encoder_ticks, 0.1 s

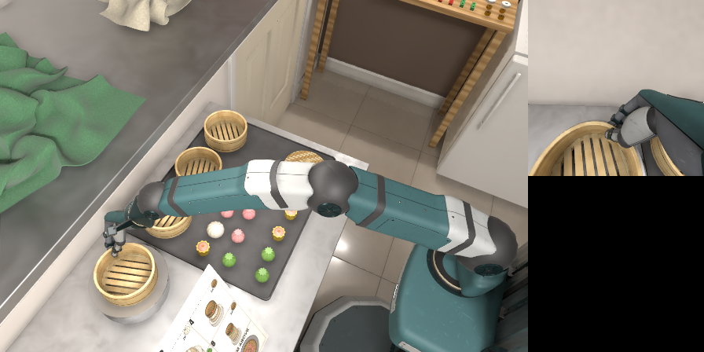R joints -21 65 53 28 54, 770 318 102, -4 51 -86, 91 -34 -24, 0, tips 16 39 124, 21 53 125, 4 54 125. Torso joints 691. Base. Camera 300 545 1016, 24 -54 -81, -87 -49 7
1804,2787,2649,2372,2664,0,16,39,124,21,53,125,4,54,125,691,0,0,2048

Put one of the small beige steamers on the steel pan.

1803,2788,2648,2374,2665,0,16,44,123,21,51,125,4,53,124,691,0,0,2048
